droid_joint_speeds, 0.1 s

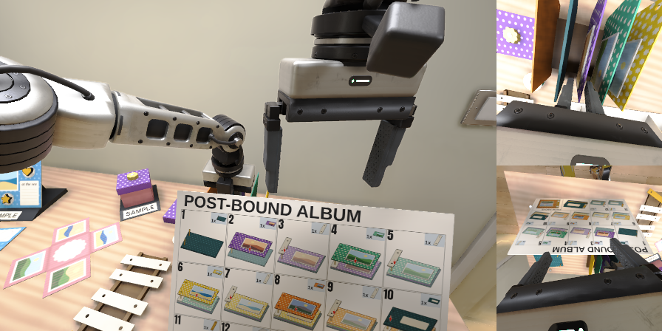R joints 134 37 -95 110 -50 98 -105, 322 -114 1144, 0 0 -100, 0 100 0, 110. L joints 111 -1 -127 65 -61 61 38, 551 -5 923, 17 -2 -98, -29 -96 -3, 22. Torso joints 375. Base. Camera 130 -9 1274, 87 -8 -49, -9 -100 0

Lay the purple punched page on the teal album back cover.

[0.00, 0.00, 0.00, 0.00, 0.00, 0.00, 0.00, 0.00, 0.01, -0.01, 0.00, 0.03, 0.00, -0.01, 0.03, 1.00, 0.000, 0.000, 0.000, 0.00]
